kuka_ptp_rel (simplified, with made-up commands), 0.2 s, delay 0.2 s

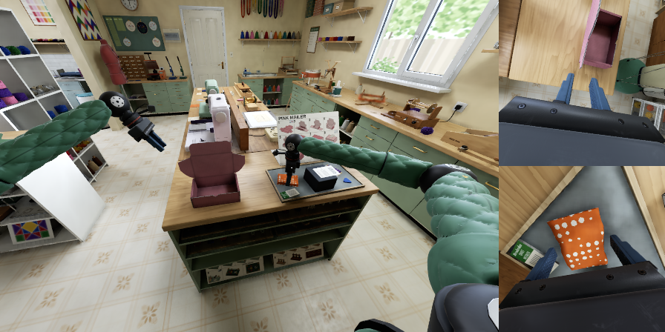R joints 67 60 -75 101 77 -87 -23, 766 -395 32, -1 0 -100, 89 -45 -1, 101. L joints 78 46 -67 92 105 -85 -47, 843 190 261, -6 -50 -86, -100 5 4, 30. Torso joints 685. Base. Head -14 36. Camera 150 -23 619, 78 -20 -60, -24 -97 0

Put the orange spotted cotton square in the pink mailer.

R: PTP_REL {A1 0.32, A2 0.06, A3 -0.49, A4 -0.01, A5 0.14, A6 0.23, A7 0.03}
L: PTP_REL {A1 0.05, A2 -0.04, A3 0.01, A4 -0.07, A5 0.03, A6 -0.06, A7 0.00}
SET_torso({t1 -0.8})
